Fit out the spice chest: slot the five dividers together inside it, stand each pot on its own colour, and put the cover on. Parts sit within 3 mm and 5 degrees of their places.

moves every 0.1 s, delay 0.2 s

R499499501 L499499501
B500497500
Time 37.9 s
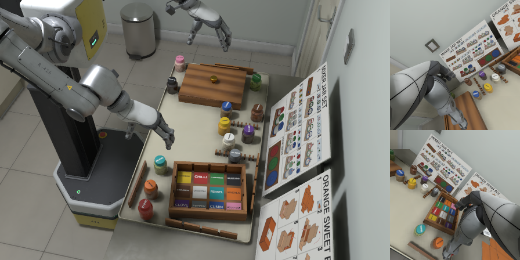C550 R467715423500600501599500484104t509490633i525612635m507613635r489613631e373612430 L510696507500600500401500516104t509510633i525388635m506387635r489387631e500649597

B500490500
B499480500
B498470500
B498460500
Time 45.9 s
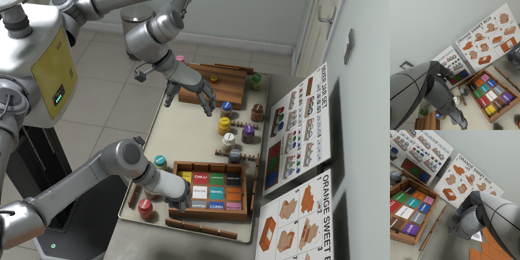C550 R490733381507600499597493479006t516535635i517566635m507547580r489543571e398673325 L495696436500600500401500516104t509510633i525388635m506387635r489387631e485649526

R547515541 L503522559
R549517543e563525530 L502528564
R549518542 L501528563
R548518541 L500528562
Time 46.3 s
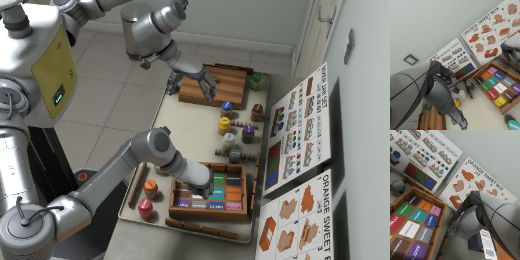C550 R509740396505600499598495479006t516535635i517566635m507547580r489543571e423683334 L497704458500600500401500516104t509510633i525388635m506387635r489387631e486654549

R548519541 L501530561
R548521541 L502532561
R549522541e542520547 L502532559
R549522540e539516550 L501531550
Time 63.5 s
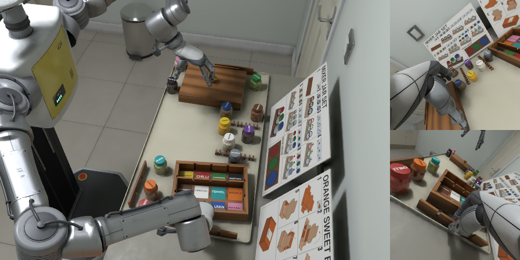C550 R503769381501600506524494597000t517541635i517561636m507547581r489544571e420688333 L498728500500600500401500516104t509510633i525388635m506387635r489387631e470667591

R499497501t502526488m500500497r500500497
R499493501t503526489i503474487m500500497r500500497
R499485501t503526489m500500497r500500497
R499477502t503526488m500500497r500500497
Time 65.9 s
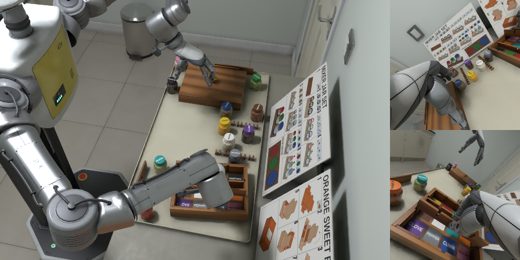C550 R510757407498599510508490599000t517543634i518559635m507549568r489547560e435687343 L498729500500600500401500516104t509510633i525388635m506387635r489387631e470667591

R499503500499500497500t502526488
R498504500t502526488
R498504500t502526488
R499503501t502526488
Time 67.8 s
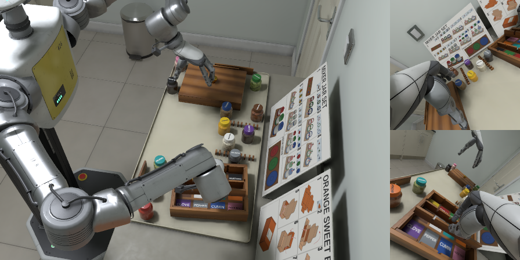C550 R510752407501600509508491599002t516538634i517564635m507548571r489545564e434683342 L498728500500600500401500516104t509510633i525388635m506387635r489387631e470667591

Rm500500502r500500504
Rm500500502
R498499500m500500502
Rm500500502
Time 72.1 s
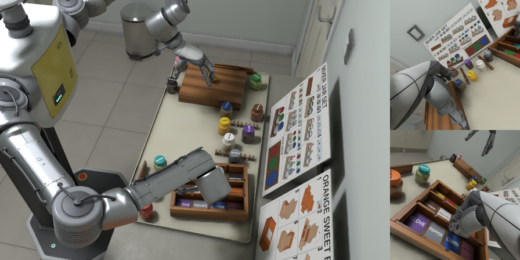C550 R511763407500600500508500600000t517540634i519553635m507547574r489545566e437687345 L498728500500600500401500516104t509510633i525388635m506387635r489387631e470667591

Li493500500m499554474r499555485
Ri500503500 Li493500500m500555451r500563458
Rt501504498 Lm501533457r501544444
Lm501511476r502515457
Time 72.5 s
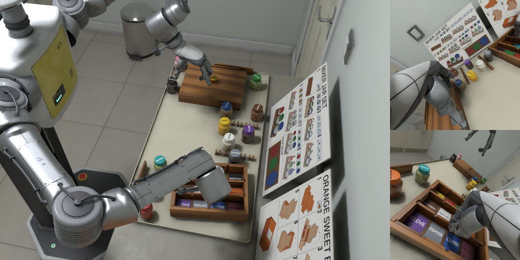C550 R511763407500600500508500600000t517540634i519552635m507547574r489545566e437687345 L498728500500600500401500516079t509510633i518388635m505442609r488441615e470667591

Lm501502492
Lm500501494r501500494
Lr500500498
hold
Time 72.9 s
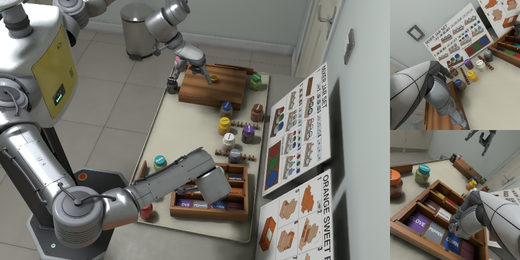C550 R511763407500600500508500600000t517540633i519552635m507547574r489545566e437687345 L498728500500600500401500516073t509510633i517388634m507453583r490457572e470667591

hold
Rt501504499i500504501
hold
R499499499t500502499i500506501 L495500493t501495501i500508502
R499490499t499491500i499518503m500500502r500499502 L487501479500501499500t501492501i499512502
R497480493500502500500t496478501i497531503m500500505r500499505 L478503464t502489501i500513501
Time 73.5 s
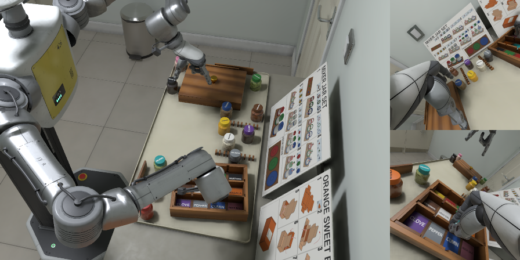C550 R511763407500600500508500600000t517540633i519553635m507547574r489545566e437687345 L497729499500600500401500516071t509509633i517389635m506453580r489456571e471667590

R494472480500506500500t496475500i497532501m500500506r500499505e487482489 L471507453500501499500t502490500i500511500
R490470466500512500500t497483500i498525499e476477482 L467512447500501499500t501491500i500509500
R487469454500517500500t499493499e468477478 L466515445500502498500t502491500i500509500
R486470448500519500500t500499500i500502498e460479477 L466516446t502490500i500510500
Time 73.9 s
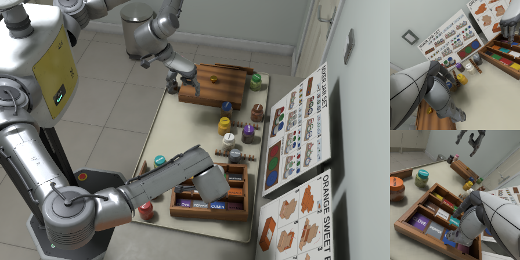C550 R509754400500600500517500598033t513516634i517584638m507547580r489543571e431680339 L487732481501600500402501517050t511496634i516406636m506453580r489456571e483670569

R485471445500519500500t500501500i500497498e460479480 L466517447499502499500t502490500i500510500
R485472446500520500500 L467517448499502499500t502491500i500510500e509509426
R486472446500520500500i500498500 L467518448499502498500t502491500i500510500e502502423
R485474445500520500500t500501500 L468519449t501492500i500511500e495493423
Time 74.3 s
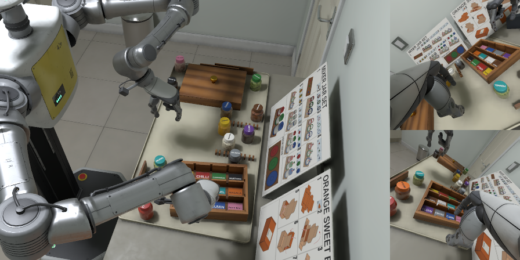C550 R504742377500600500544500590035t513516633i517585635m507547580r489543571e413670330 L474739458503600499402503520032t513484634i516418636m506453580r489456571e490676538

R485475444500520501500i500499500 L468521449499502499500t501492500i500511500e490501429
R486477448499519501500 L469522450499502499500t501492500i500507499e485509432
R488482456499517500500t500502501 L469526452499502499500t502490500i500506499e480507434
R492487468499512500500 L474528460t500498499i500506498e480508446
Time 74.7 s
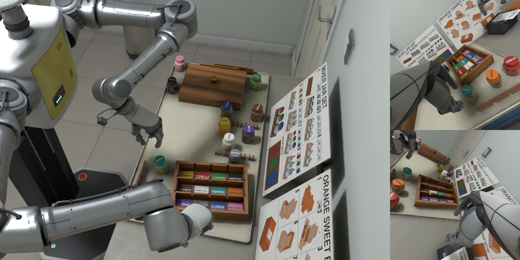C550 R498732353499600500568500573033t513516633i517584636m507547580r489543571e398663326 L461748436505600499403505522016t514474634i517430636m507453580r489456571e487677506

R495494483499506500500 L482532474499501499500t501486496i503518495m500500498r500500498e486519466
R498498496i500499500 L492528487t500499500i500500501m500500501r500500501e492520483
R500499502500501500500 L498516497t500499501i499495502m500500501r500500501e498511495
L499506502t499502502r500500501
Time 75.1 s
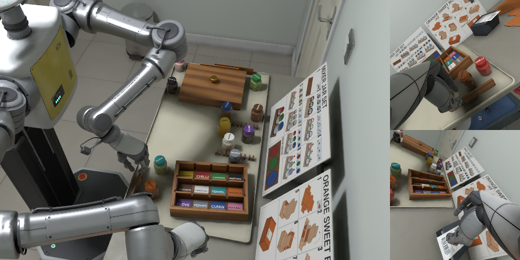C550 R496729344500600500576500565032t513518634i517584635m507547580r489543571e393661326 L453761423507600499403507523000t516464632i518443633m507453579r489456570e480682489

hold
hold
L499499500
hold
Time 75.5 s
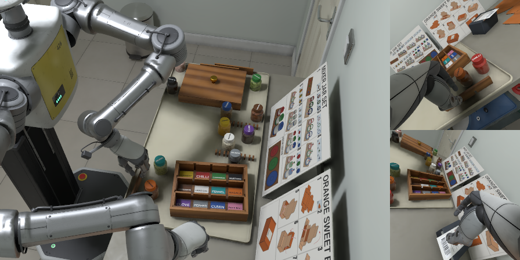C550 R496729344499600500576500564031t513518634i517583635m507547580r489543571e392661325 L453762423507600498403507523006t516466634i517434636m507453580r489456571e480683489

hold
hold
R499498503 L500499503
L500499504
R500498502
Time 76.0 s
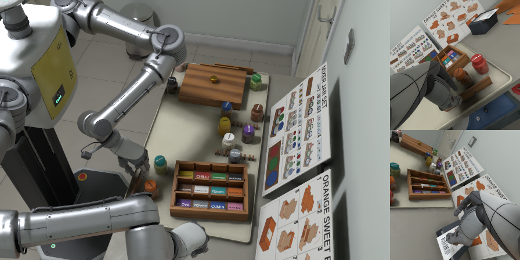C550 R496729344499600500576500565031t513518634i517583635m507547580r489543571e392661325 L453762423506600498403507523006t516466634i517434636m507453580r489456571e480683489

hold
hold
L499501501
L499511500
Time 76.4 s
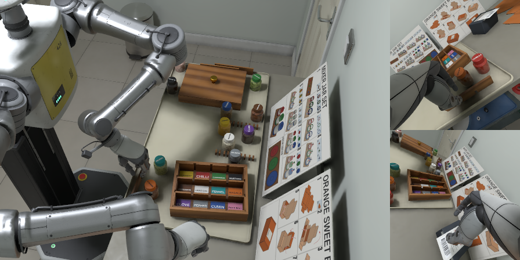C550 R496729344499600500576500565031t513518634i517583635m507547580r489543571e393661326 L453762424506600498403507523006t516466634i517434636m507453580r489456571e480683490

L500520499500501501500
L500516499
hold
hold
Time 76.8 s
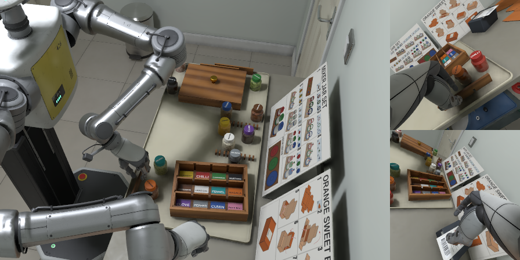C550 R496729344499600500576500565031t513518634i517583635m507547580r489543571e393661326 L454768423506600499403506524006t516466634i517434636m507453580r489456571e480687489

L499499501
Lt500498500i500502500
L499500501t501495500i501505500
L499501501t501495500
Lt501495500i501506500
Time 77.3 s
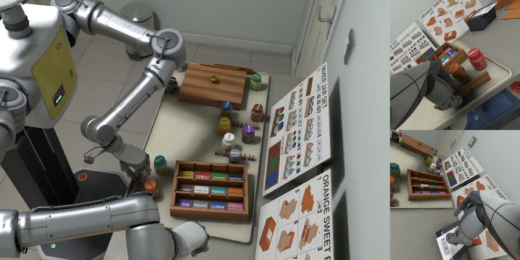C550 R496729344499600500576500565031t513518634i517583635m507547580r489543571e393661326 L454769423506600499403506524004t516465634i517435636m507453580r489456571e479687489

Lt501496500i500505500
Lt501496500i500505500
Lt501495498i501506498
Lt501485494i503516493m500500497r500500497
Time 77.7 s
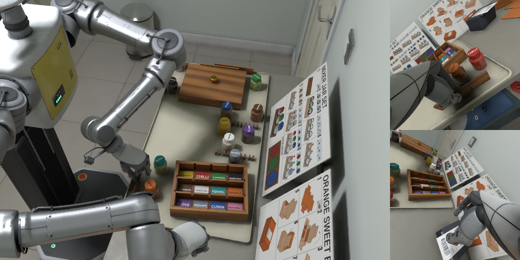C550 R496729344499600500576500565031t513518634i517583635m507547580r489543571e393661326 L454769423505600499403506524000t517460635i517440636m507453580r489456571e479687489

L500499501t503475489i505525487
L500497501t503472487i505526486m500500496r500500497
L499493501t503473488i505526487m500500497r500500497
L499485502t503473488m500500497r500500497
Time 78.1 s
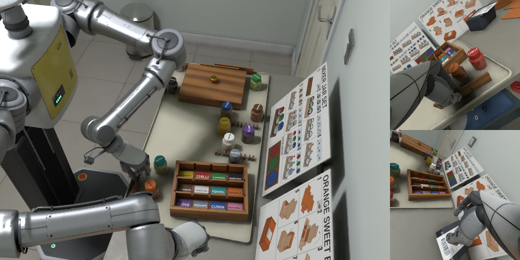C550 R496729344499600500576500565031t513518634i517583635m507547580r489543571e393661326 L454769423505600499403506524000t517458634i518442635m507453578r489456569e480687489

L499477501t502474489m500500497r500500497
Re502502500 L501467501t502474489m500500497r500499497e503483504
L506461500500499500500t502474488m500500497r500499497
L523462498500497500500t502474488m500500497r500499497
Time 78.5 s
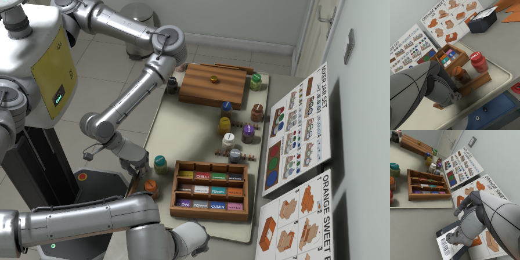C550 R496729344499600500576500565031t513518634i517583635m507547580r489543571e393662326 L454762423506600498403506524000t517458634i518442635m507453574r489456565e480681490

L541467495500495500500t502474488m500500497r500499497
L554479493500494500500t502474489m500500497
L560490493500494500500t502474489m500499497r500499499e508499520
L561501492499494500500t502474488r500499499
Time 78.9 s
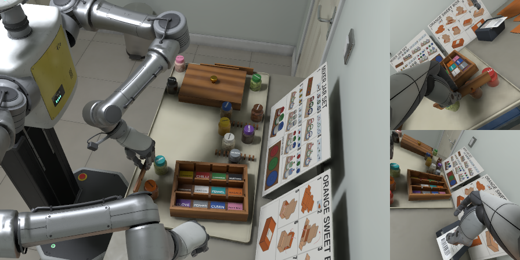C550 R496729344500600500576500565031t513518634i517583635m507547580r489543571e393662326 L466747421505600499402506519000t517458634i518442635m507453570r489455561e483672497

L559508493499494500500t502474488m500499499
L547515495499495499500t502474488
L534519497499496499500t502474488
L517515498t502474488i505527486
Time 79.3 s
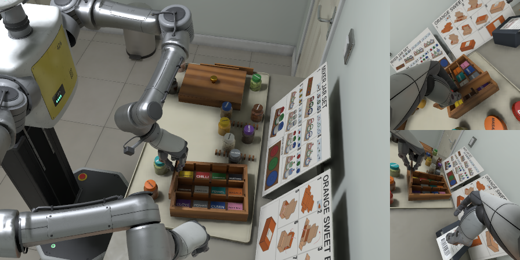C550 R496729344499600500576500565031t513518634i517583635m507547580r489543571e392661325 L491749418505600500401505511000t517458634i518442635m507452568r489454560e485675502

L505508500t502474488
Lt502474488
Lt502474488
Lt502474489
